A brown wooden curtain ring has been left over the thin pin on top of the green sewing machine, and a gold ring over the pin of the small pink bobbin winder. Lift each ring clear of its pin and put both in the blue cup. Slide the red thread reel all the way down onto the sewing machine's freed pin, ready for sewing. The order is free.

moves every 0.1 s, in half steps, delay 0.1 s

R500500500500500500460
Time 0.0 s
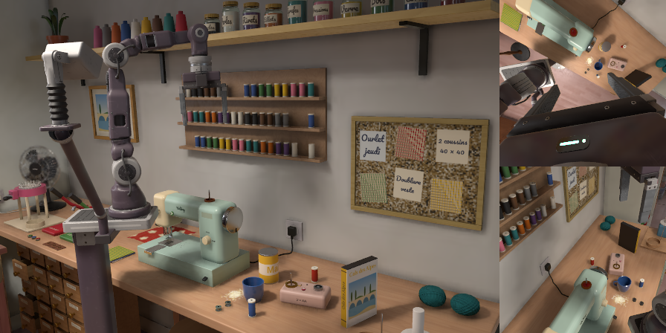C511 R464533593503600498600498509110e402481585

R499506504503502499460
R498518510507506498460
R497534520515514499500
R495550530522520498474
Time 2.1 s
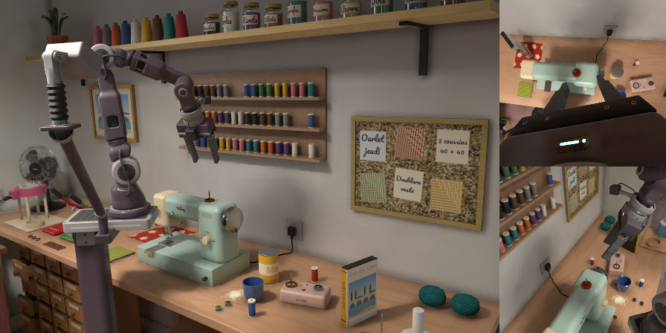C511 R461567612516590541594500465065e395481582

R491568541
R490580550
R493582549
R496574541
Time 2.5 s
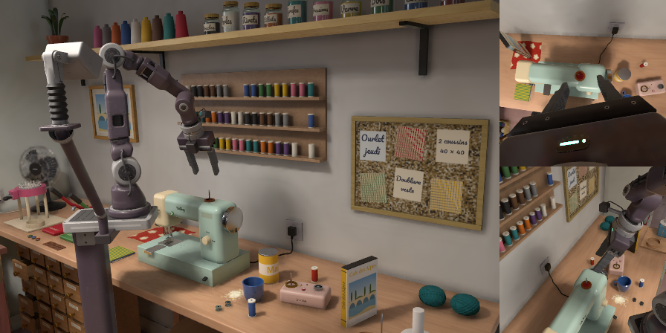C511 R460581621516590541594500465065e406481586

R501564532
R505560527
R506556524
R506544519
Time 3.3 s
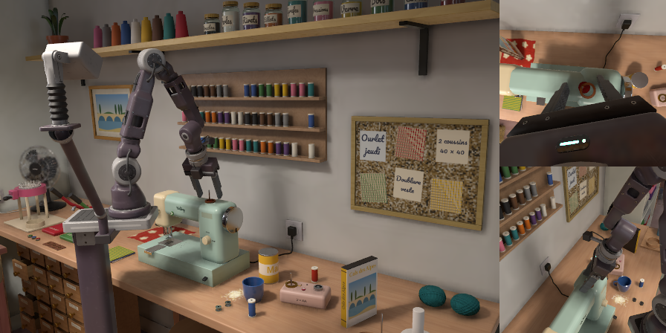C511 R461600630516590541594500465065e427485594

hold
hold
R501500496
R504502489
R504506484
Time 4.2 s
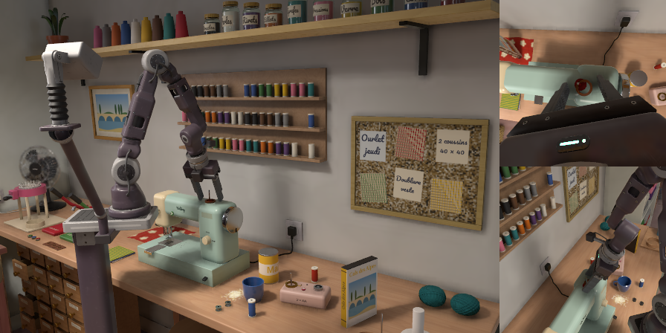C511 R462602628516590541594500465065e430485593

R500500500500500500460
R500500500500500500460
R500500500500500500460
hold
R500500500500500500470
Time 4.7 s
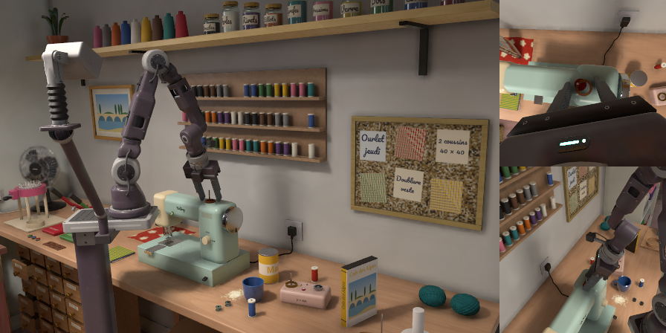C511 R462602628516590541594500465032e430485593

hold
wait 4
R499488504
R497474508
R499448508
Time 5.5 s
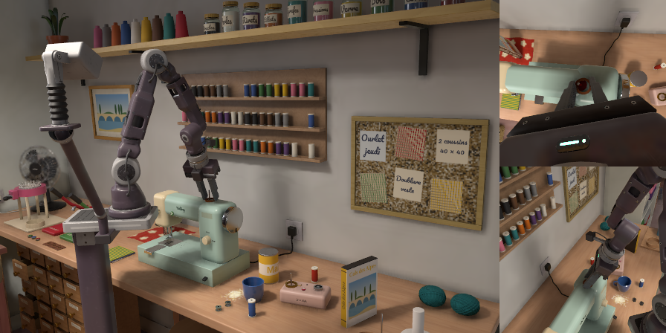C511 R461599628516590541594500465031e426484593

R500426504502500501500
R505418491
R513430477500502500500
R522456463500514500500
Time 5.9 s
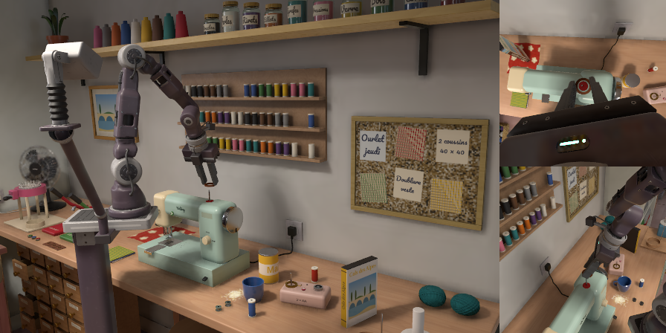C511 R463584627515589542594500465031e410481588

R532482452501528498500
R539504440501536498500
R545518431501538498500
R547530424498538499500
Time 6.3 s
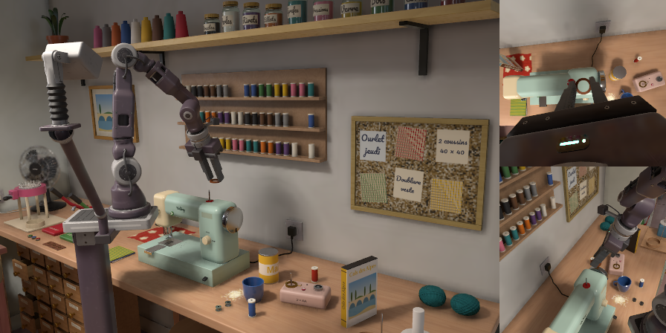C511 R470584615525589538583500444031e410481587

R549538420498538499500
R546542421499538497500
R545542425499536497500
R541544428500538500500
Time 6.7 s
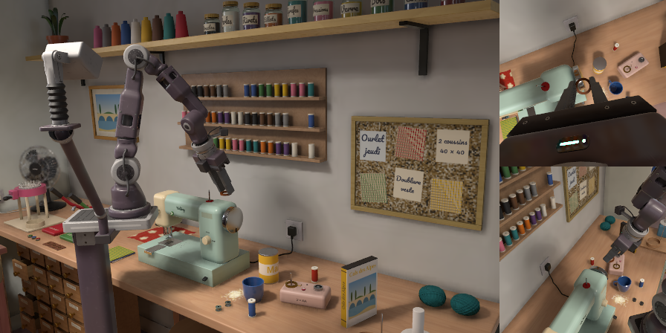C511 R480592599535589530566500425031e421483587

R541548430500538500500
R540550432501538498500
R539552433501538498500
R536558437501538498500e573534459
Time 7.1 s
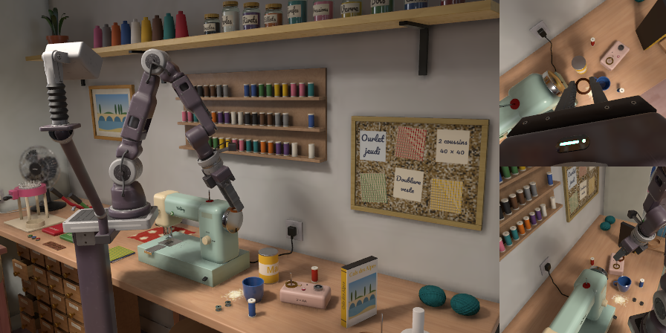C511 R488602585542588520543500410031e436488581

R533562444501536498500
R530570453501530498500
R527580461500520500500
R523594472498510499500
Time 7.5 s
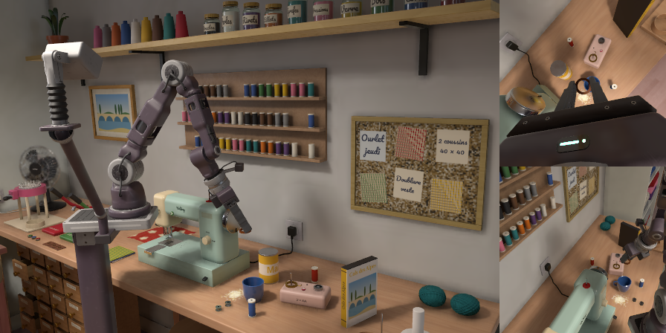C511 R494617575546588511523501403031e453498574

R516602485499504497500
R513602494e600608528
R508592501e585606546
R507578505e564594547
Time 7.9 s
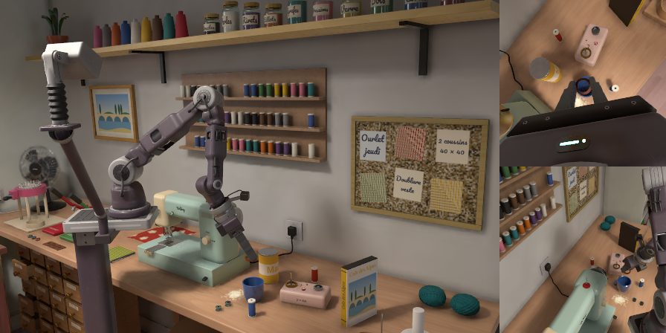C511 R497638573547588510521500402031e474520579

R505566504e548584543
R504550501
R503534503
R501518503
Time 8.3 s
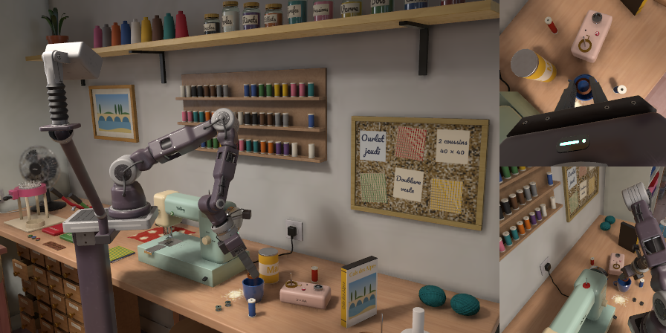C511 R498649573547588510521500402031e481533584

hold
hold
hold
R502504501
R503510499500500500534
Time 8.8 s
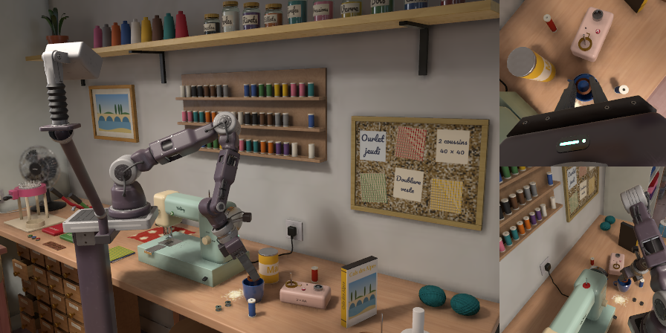C511 R498650573547588510521500402031e481535584

hold
hold
hold
hold
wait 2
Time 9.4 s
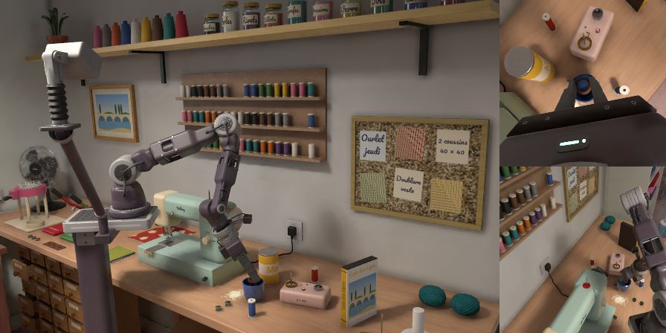C511 R498651573547588510521500402031e482536584

hold
hold
hold
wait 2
R500490500
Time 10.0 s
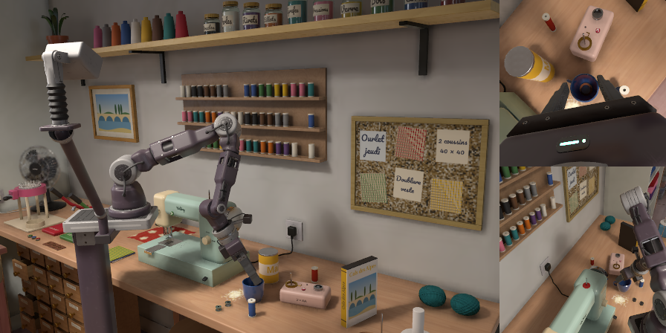C511 R498651573547588510521500402065e482536584

R502478501
R513466500500504500500
R528460500501508498500
R551466500500520496500
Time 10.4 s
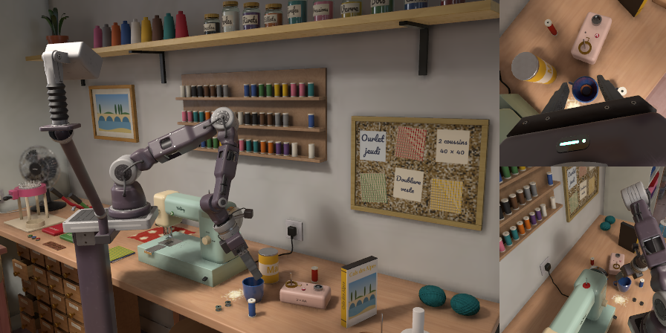C511 R501645573548588509518500402065e479528585

R570478500500530496500
R583492501500534494500e495490519
R582502498500532494500
R568518500500524496500
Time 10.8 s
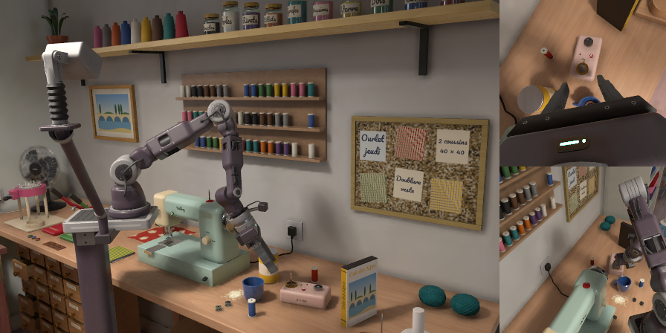C511 R517643573551586498496500400065e477526589

R553532500501514498500
R539544499
R529548496
R520542497
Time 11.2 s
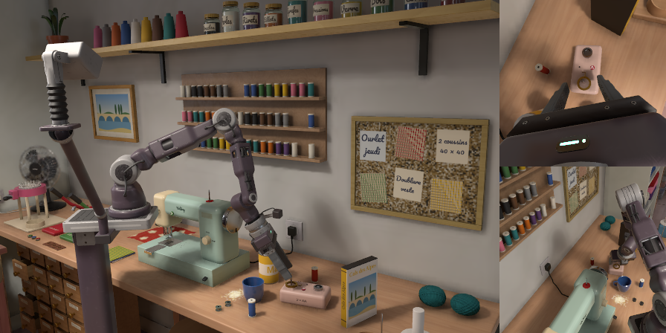C511 R526651573552586495490500401065e481534589

R513530499
R506516500
hold
hold
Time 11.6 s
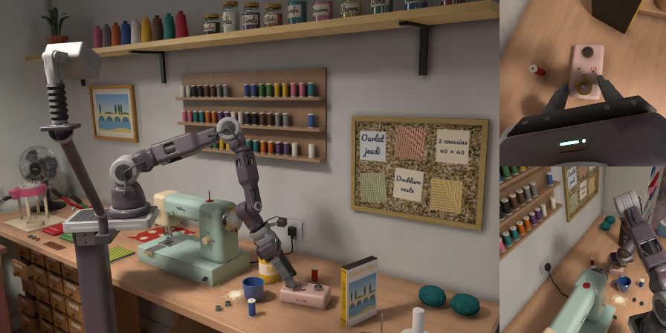C511 R527655572552585495490500401065e483538589

hold
R500506500
R501510498498500499460e503510497
R501508498498500499460e503508497
R500502500500500500460e501504498
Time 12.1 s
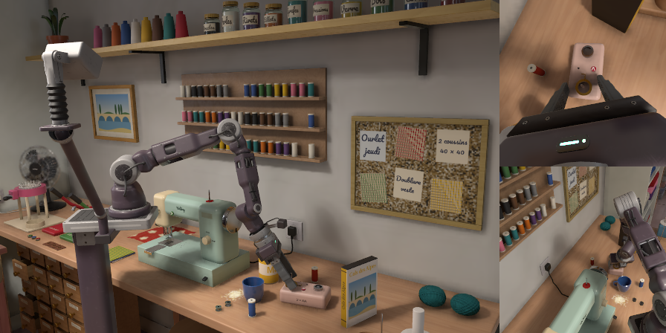C511 R528656572552585494490499401065e483540589

R500500500
hold
R500500500500500500472
R500500500
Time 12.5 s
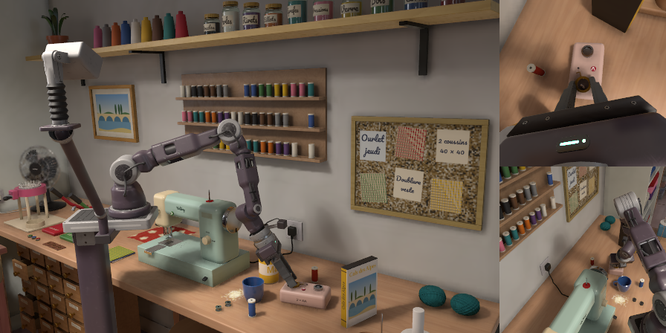C511 R528656572552585495490500400032e483540589

hold
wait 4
R500486500
R500468500
R500442500
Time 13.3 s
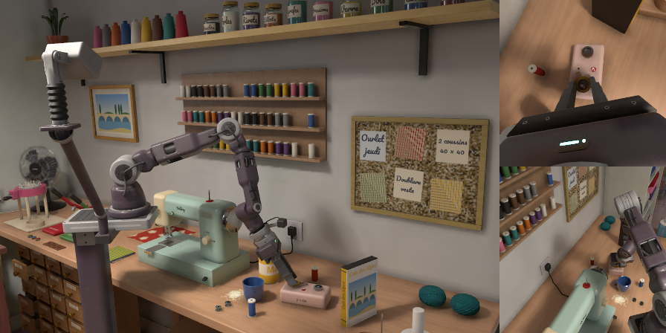C511 R527653572552585495490500401032e482537589

R496422500
R469430497e467428490
R438452494501502503500
R408480496500504504500
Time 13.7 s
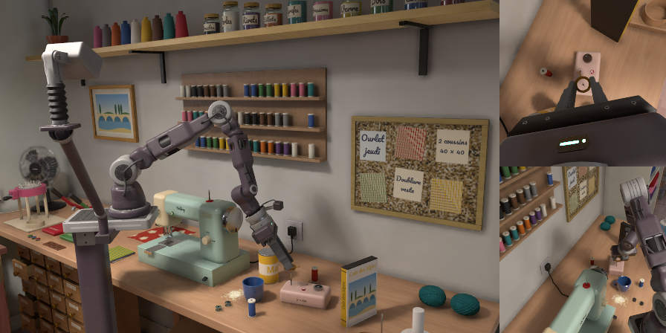C511 R521640572552585495490500401032e476523588

R390500502500504506500e493492531
R391514507500504506500
R402524505500502506500
R435540502500502504500e524556534
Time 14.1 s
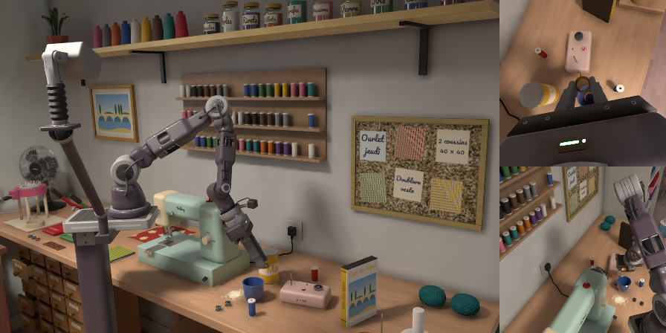C511 R500641573549587493487500401032e476524594

R470552500
R494550500
R503538499
R504520500
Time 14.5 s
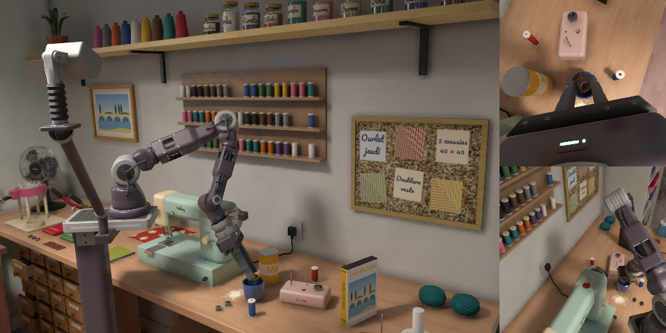C511 R497651572548588493486500401032e481536598

hold
hold
hold
R500500500500500500518
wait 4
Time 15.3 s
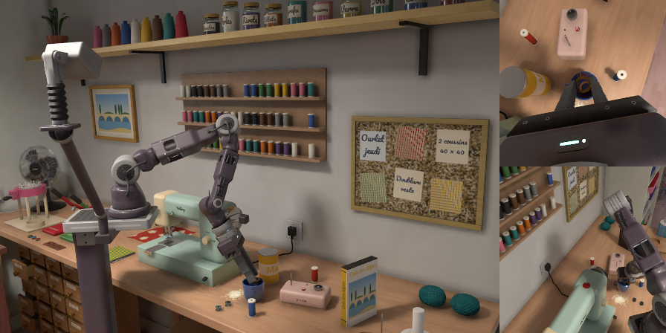C511 R497651572548588493487500401040e481537598

hold
hold
hold
R500490500
R501476503
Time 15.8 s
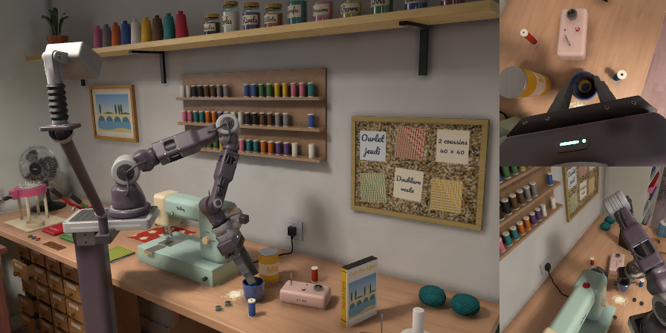C511 R497651572548588493487500401050e481537598

R511456506
R521446512500498500497
R539456521500488500500
R555476531500478500500e483464487
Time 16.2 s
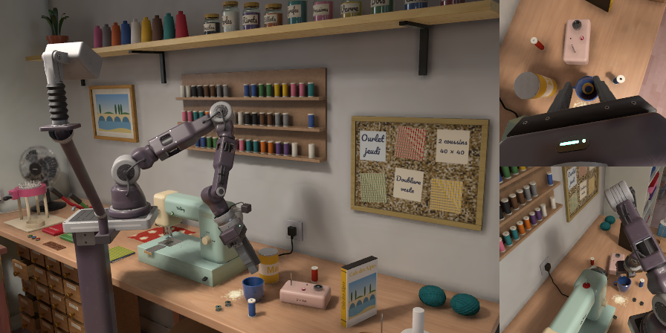C511 R501642575548588495490500401047e476525599

R570494541500472500500e494486481
R581506547500468500500
R586516551500466500500
R590520552502466501500
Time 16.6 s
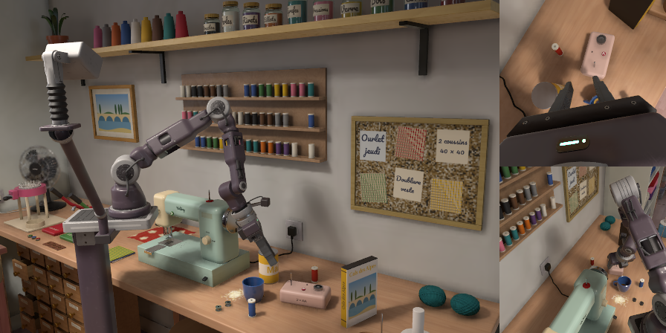C511 R517642584547588505512500401047e476525595

R582520549502468501500
R575518545500470500500
R574518542501472498500
R575518538501470496500
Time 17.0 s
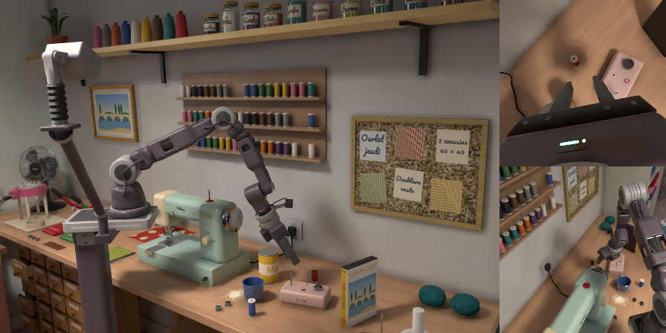C511 R533647594545588516533500406047e480531587

R565522537501474498500
R551530529
R537532522497496501500
R520528514
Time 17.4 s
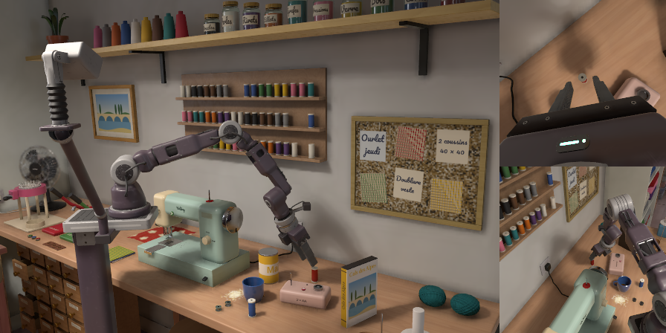C511 R545652600543588521544500410047e483543597

R510520508
hold
hold
hold
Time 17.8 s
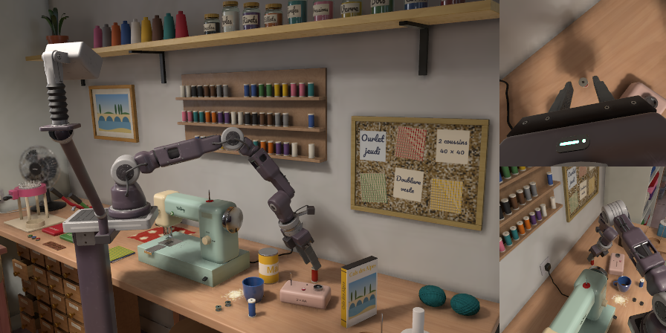C511 R546654601543588520544500410047e484546598

R502510501
R504520501
R507532505
R509538503
R508534503
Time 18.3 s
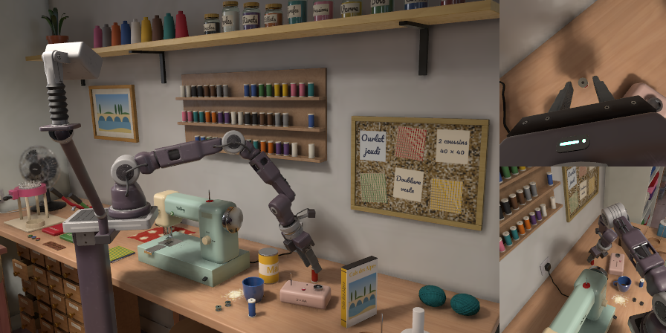C511 R548659601542588520544500410047e485552599

R506524502
R504512501501500498500
hold
hold
